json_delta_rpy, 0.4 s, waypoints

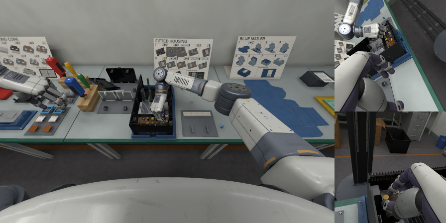R 432 8 107, -33 -31 -89, -83 55 12, 0, tips 15 37 125, 16 59 126, 7 44 68, -10 42 60, -21 41 54. L 389 430 278, 0 0 -100, -9 100 0, 54, tips 15 -12 124, 24 -81 126, 6 -82 126, -10 -40 66, -21 -39 59. Base. Head 0 54. Camera 123 0 614, 58 0 -81, 0 -100 0

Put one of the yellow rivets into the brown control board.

{"right": {"position": {"x": 1.2, "y": 1.0, "z": -2.7}, "rotation": {"roll": 0.0, "pitch": -0.1, "yaw": 0.0}, "thumb": {"thumb_x": 0.2, "thumb_y": 6.3, "thumb_z": -1.7}, "index": {"index_x": 0.8, "index_y": -5.8, "index_z": -1.7}, "middle": {"middle_x": -0.1, "middle_y": 0.0, "middle_z": -0.3}, "ring": {"ring_x": -0.1, "ring_y": 0.0, "ring_z": -0.6}, "little": {"little_x": 0.5, "little_y": 0.0, "little_z": 0.2}}, "left": {"position": {"x": 0.0, "y": 0.1, "z": -0.1}, "grip": 0.56, "thumb": {"thumb_x": -0.2, "thumb_y": 0.0, "thumb_z": 0.0}, "index": {"index_x": -0.2, "index_y": -0.7, "index_z": 0.0}, "middle": {"middle_x": 0.0, "middle_y": 0.2, "middle_z": 0.0}, "ring": {"ring_x": -0.1, "ring_y": -0.1, "ring_z": -0.4}, "little": {"little_x": 0.2, "little_y": 0.0, "little_z": 0.0}}, "base": {"forward": 0.0, "left": 0.2, "turn_left": 0.0}, "head": {"pan": 0.0, "tilt": -0.1}}
